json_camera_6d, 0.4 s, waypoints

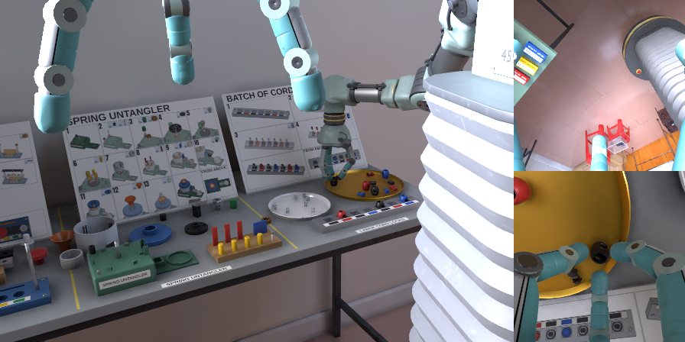R 222 7 1433, 5 94 34, -95 -6 30, 25, tips 0 -21 146, 18 10 146, -18 11 146. L -47 -54 318, 5 94 34, -15 -33 93, 142, tips 0 82 147, 71 -41 147, -71 -41 147. Base. Camera 553, -5 -94 -34
{"right": {"position": [0.222, 0.007, 1.433], "rotation": [-0.299, 0.340, -0.892, -0.953, -0.060, 0.297], "gripper": 0.025, "thumb": [0.000, -0.021, 0.146], "index": [0.018, 0.010, 0.146], "middle": [-0.018, 0.011, 0.146]}, "left": {"position": [-0.047, -0.054, 0.318], "rotation": [-0.988, 0.098, -0.120, -0.146, -0.334, 0.931], "gripper": 0.142, "thumb": [0.000, 0.082, 0.147], "index": [0.071, -0.041, 0.147], "middle": [-0.071, -0.041, 0.147]}, "base": [0.000, 0.000, 0.000]}

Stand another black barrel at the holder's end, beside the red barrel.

{"right": {"position": [0.222, 0.019, 1.438], "rotation": [-0.297, 0.342, -0.892, -0.954, -0.060, 0.295], "gripper": 0.026, "thumb": [0.000, -0.021, 0.147], "index": [0.018, 0.010, 0.147], "middle": [-0.018, 0.011, 0.147]}, "left": {"position": [-0.046, -0.054, 0.318], "rotation": [-0.988, 0.098, -0.120, -0.146, -0.335, 0.931], "gripper": 0.142, "thumb": [0.000, 0.082, 0.147], "index": [0.071, -0.041, 0.147], "middle": [-0.071, -0.041, 0.147]}, "base": [0.000, 0.000, 0.001]}
